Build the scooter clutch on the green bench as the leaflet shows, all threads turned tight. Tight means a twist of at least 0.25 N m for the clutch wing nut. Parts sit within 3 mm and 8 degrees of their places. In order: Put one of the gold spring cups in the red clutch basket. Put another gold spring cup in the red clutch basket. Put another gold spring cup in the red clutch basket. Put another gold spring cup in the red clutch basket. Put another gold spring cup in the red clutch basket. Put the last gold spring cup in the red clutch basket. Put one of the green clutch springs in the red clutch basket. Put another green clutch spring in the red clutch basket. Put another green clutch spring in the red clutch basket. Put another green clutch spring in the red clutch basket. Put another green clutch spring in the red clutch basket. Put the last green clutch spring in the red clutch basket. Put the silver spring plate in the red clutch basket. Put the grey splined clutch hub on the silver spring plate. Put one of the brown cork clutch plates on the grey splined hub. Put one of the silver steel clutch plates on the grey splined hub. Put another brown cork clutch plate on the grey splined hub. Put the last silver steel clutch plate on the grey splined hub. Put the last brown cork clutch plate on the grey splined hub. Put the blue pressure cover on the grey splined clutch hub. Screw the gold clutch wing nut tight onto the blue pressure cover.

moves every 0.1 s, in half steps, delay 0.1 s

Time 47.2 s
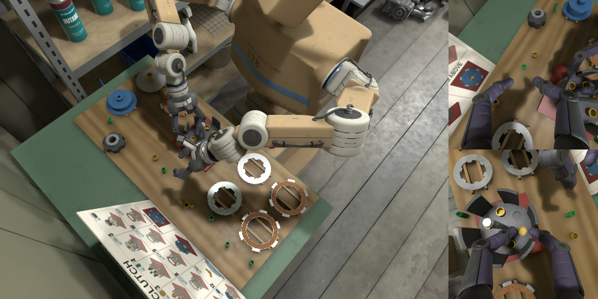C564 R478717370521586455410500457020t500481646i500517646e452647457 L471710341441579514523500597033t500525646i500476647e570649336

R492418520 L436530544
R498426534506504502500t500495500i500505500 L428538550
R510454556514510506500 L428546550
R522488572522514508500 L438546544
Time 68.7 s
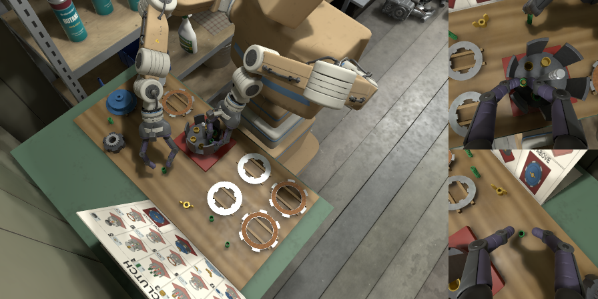C564 R455722346507579439401500489030t500476646i500523646e455658445 L495720366460587471441500581009t500513646i500488646e560636357

hold
hold
L502498502
hold
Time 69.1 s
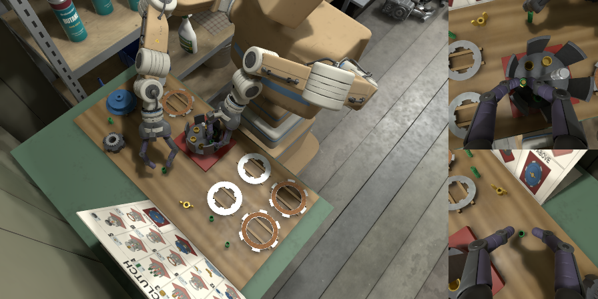C564 R455722346507579439401500489030t500476646i500523646e455658445 L495722366460587471441500581009t500513646i500488646e560636357

R504506502t500501500i500498500 Lt500496499i500506498
R506522502t500504499i500493498 Lt500499500i500501500
R506534502t500501500i500499500 Lt500502500i500498500
R504538502t500503499i500495499 Lt500504500i500496500
R502530502t500503501i500498501 L504488502t500505500i500496500
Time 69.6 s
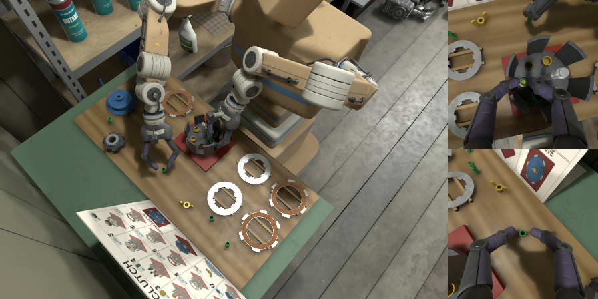C564 R456727346507579439401500489024t500479645i500519645e454660444 L495722366460587471441500581011t500514646i500486647e560636357

R502514502 L508468504i500496500
Rt500503501i500498501 L514442502
Rt500504500i500496500 L520420498t500501500i500498500
Rt500505500i500496500 L524418480t500505500i500494500
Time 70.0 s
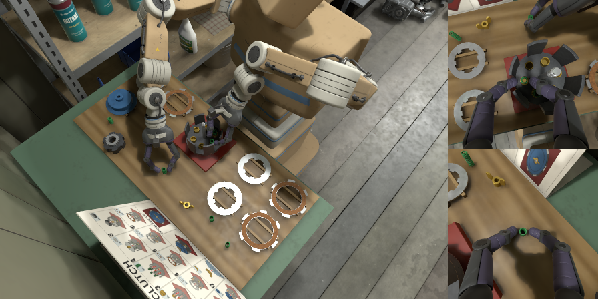C564 R456731346507579439401500489019t500482646i500517646e453662444 L496715366460587471441500581020t500519646i500482647e564633357

Rt500505500i500496500 L524434448i500495500
Rt500505500i500496500 L520462420
Rt500501499i500498499 L516492402
R502486502t500503498i500493497 L512508398
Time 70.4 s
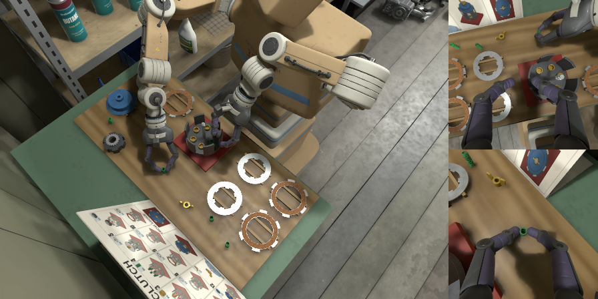C564 R456731346507579439401500489011t500487646i500514647e453662444 L501702356460587471441500581030t500524646i500477647e575630352

R504458504t500506497i500488495 L510514398e528526456
R508428508t500507497i500490496 L510512400498498500500
R510406514500498500500i500490496 L512512400
R518398526500494500500t500507497 L510514400
